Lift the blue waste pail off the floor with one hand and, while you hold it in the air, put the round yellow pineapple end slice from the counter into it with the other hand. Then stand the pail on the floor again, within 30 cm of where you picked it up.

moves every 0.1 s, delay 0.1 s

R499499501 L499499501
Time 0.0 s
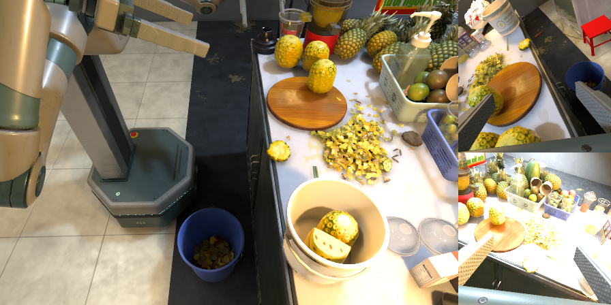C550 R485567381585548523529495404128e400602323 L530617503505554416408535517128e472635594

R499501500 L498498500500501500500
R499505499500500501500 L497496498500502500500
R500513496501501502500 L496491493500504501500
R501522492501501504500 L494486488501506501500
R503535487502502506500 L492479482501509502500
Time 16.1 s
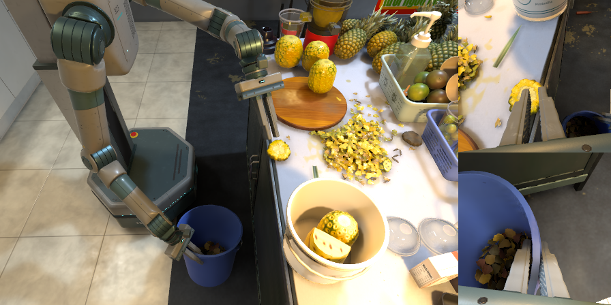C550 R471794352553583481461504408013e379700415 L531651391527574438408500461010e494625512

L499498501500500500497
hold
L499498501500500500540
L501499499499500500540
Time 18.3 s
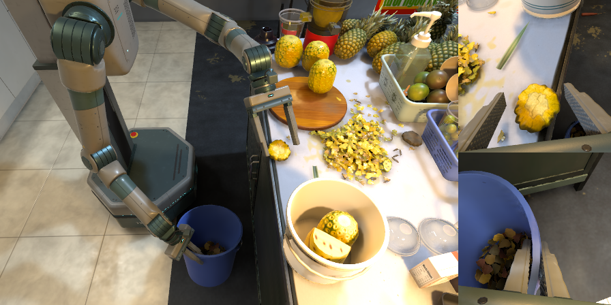C550 R471794352553583481461504408013e379700415 L538660386529573437409500458093e491628507

L499505501500500500497
hold
L499499501500500500497
hold
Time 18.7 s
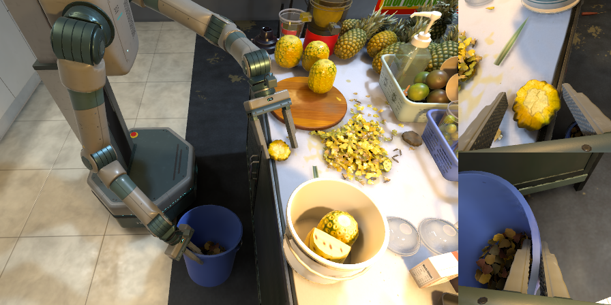C550 R471794352553583481461504408013e379700415 L538663386529572437409500458087e491629508

hold
hold
L499499501500500500497
hold
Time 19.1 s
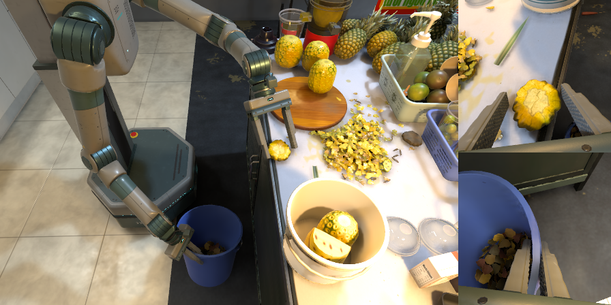C550 R471794352553583481461504408013e379700415 L538662386529573437409500458081e491629508

L499499501500500500497
hold
L498498501500500499497
hold
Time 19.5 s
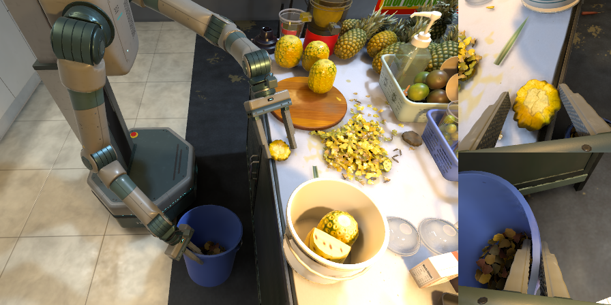C550 R471794352553583481461504408013e379700415 L538663386528573438409500458075e491629507

L499498501500500500497
hold
L499499501500500500497
L499499501
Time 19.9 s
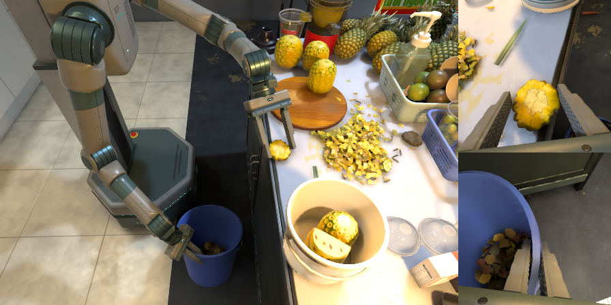C550 R471794352553583481461504408013e379700415 L538662386529573438409500458073e491629507

hold
L499499502500500500497
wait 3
R499494503 L499494501
R499490504 L498489502
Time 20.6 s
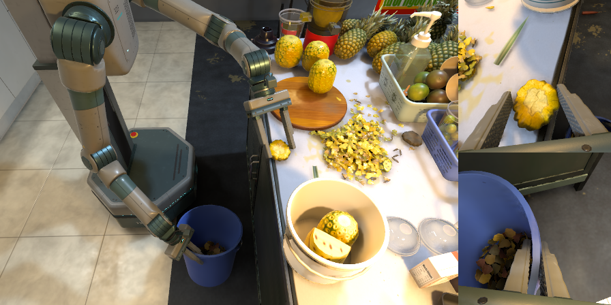C550 R471794352553583481461504408013e379700415 L538663386529573438409500459071e491629508

R499481507502499499500 L495480504
R500472509 L491473508500501500497
R500461513504499497500 L482469512501502500500
R499452516504499497500 L474471516502503501497
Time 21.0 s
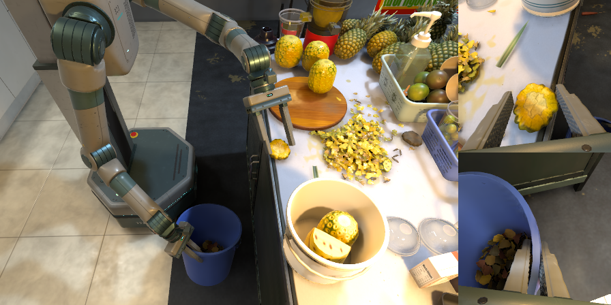C550 R471790353552583481462503408013e377700418 L537658387529573438409500459067e492627509

R498460512 L477481513
L486490509501501501497
R500489503
L498499501500500500497
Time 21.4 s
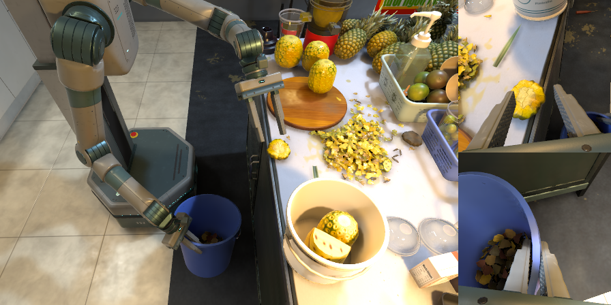C550 R471778357553583483462505407013e372699421 L531651391527574438408500461061e494625513

hold
L498498501500500500497
L499498501
L499498501500500500497
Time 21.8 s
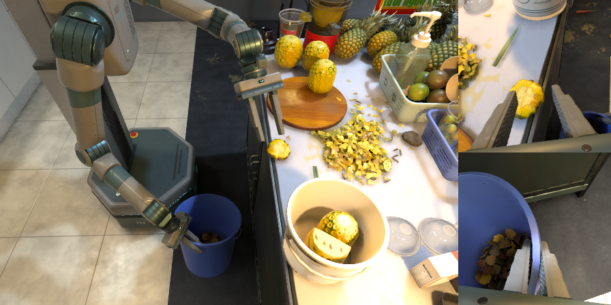C550 R471778357553583483462505407013e372699421 L530651391527574438408500461055e494625513

R499496501500500500500
L499499501500500500497
hold
L499499501500500500497
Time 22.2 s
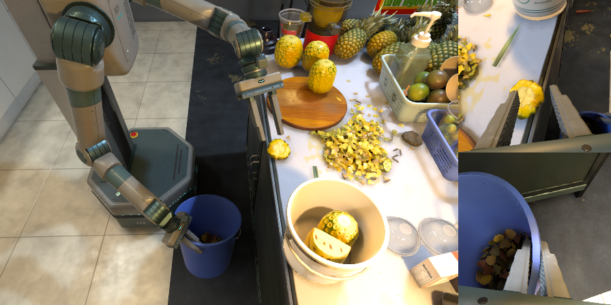C550 R471778357552583481462502407013e372699422 L530651391526574438408500461049e494624513

hold
L498498501500500500497
hold
L499498502500500500497
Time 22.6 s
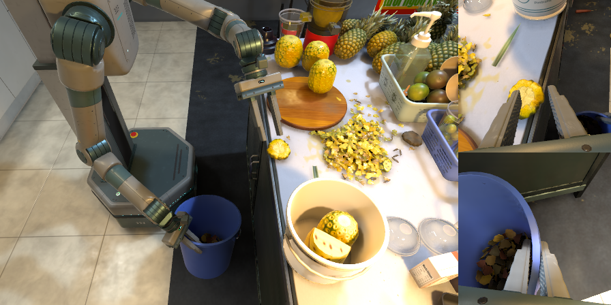C550 R470778357552583481462502407013e372699422 L530651391526574439408500461043e494624512

hold
L499498501499500499497
hold
L498499501500500500497
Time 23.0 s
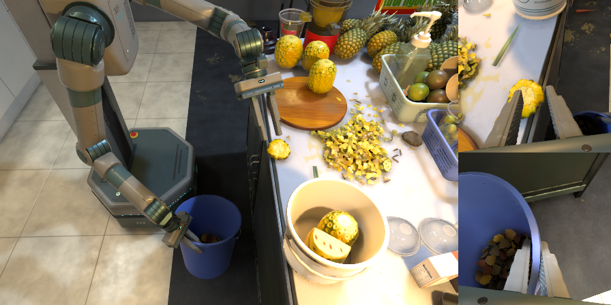C550 R471778357552583481462502407013e372699422 L530651391526574439408500461037e494624513

L499499502500500500500
L499498501500500500497
L499498501
L499498501500500500497
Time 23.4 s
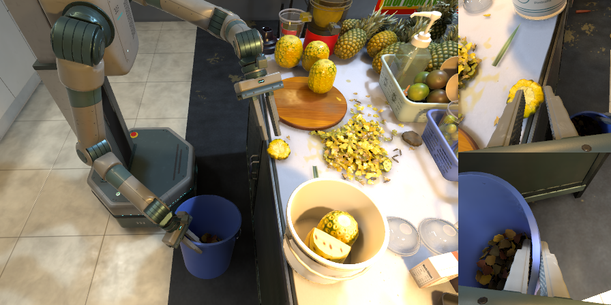C550 R471778357552583481462502407013e372699422 L530651391526574438408500461031e494625513

hold
L499499501500500500497
hold
L498498501500500500497
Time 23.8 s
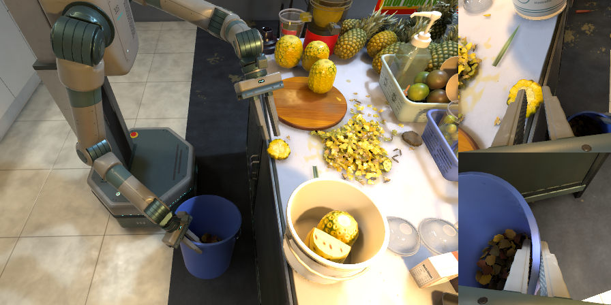C550 R471778357552583481462502407013e372699422 L530651391526574439408500461025e494624513

hold
L499498501500500500497
hold
L499499501500500500497
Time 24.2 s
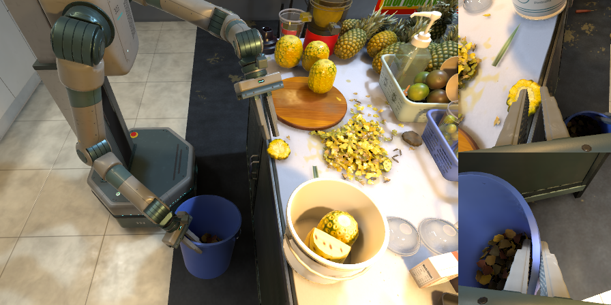C550 R471778357552583481462502407013e372699422 L530651391526574439408500461019e494624513

hold
L498498502500500499497
hold
L499498502499500500497
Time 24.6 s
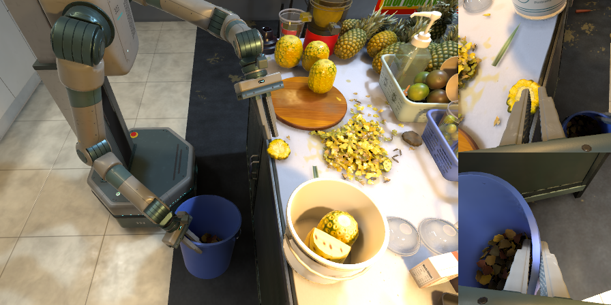C550 R471778357552583481462502407013e372699422 L530651391526574439408500461013e494624512

hold
L499499501500500500497
hold
L499498501500500500540
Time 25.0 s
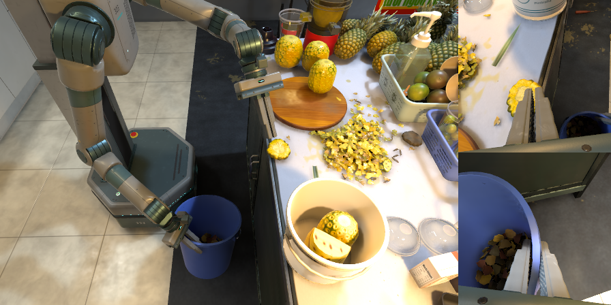C550 R471778357552583481462502407013e372699422 L530651392526574438408500461004e494625513

L500498501500501500540
L501499500500503500540
L504500499501506500540
L506502497502509501537
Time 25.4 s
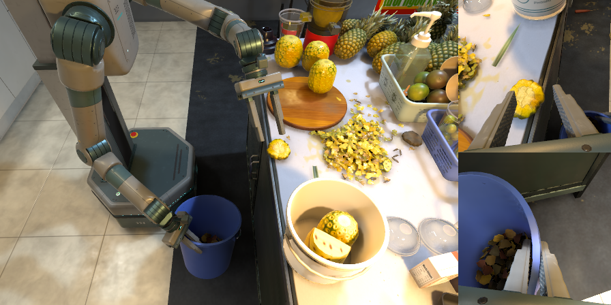C550 R471778357552583481462502407013e372699422 L531651391526574438408500462062e494624513

L509503496503512501500
L511504495504515501500
L512504495504515501500
L511503496503513500500
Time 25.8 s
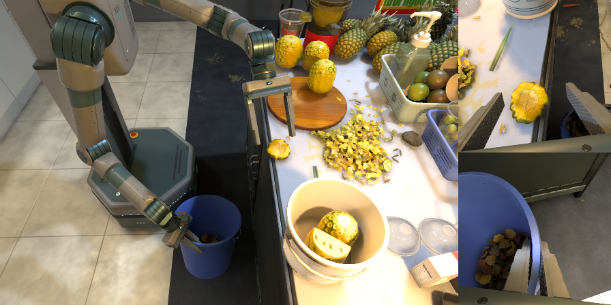C550 R471778357552583481462502407013e372699422 L533653390517577438404500474099e494621509

L507502497502510500500
L504501499501506500500
hold
L500499501500501500500
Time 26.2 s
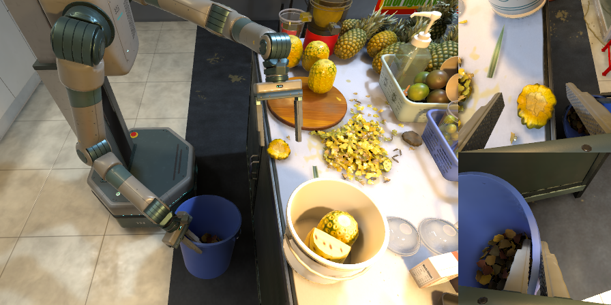C550 R471778357552583481462502407013e372699422 L537654388508579439401500487099e493617504

hold
hold
hold
L499500502
L499503502500500500497
